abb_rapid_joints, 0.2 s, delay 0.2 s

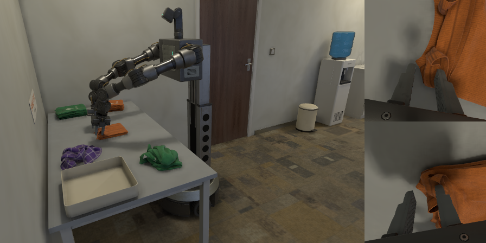R joints 74 0 -108 34 -49 10 40, 683 -66 824, 18 26 -95, -98 1 -18, 29. L joints 75 2 -112 41 -45 9 47, 680 66 824, 20 -25 -95, -98 -4 -20, 28. Torso joints 813. Base. Camera 840 1627 1454, -41 -84 -36, -89 45 -2
T_ROB_R: MoveAbsJ [73.8,0.0,-107.8,34.3,-48.7,10.3,39.6], vmax, fine, tool0;
T_ROB_R: g_MoveTo 28.9;
T_ROB_L: MoveAbsJ [75.2,1.7,-111.8,40.7,-45.4,8.7,46.6], vmax, fine, tool0;
T_ROB_L: g_MoveTo 28.2;
Set_torso [813.3];
Set_base [0.0,0.0,0.0];

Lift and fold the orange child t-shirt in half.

T_ROB_R: MoveAbsJ [76.3,6.9,-103.6,49.2,-47.2,-0.3,42.9], vmax, fine, tool0;
T_ROB_L: MoveAbsJ [78.2,6.9,-109.0,52.6,-44.7,-0.6,49.3], vmax, fine, tool0;
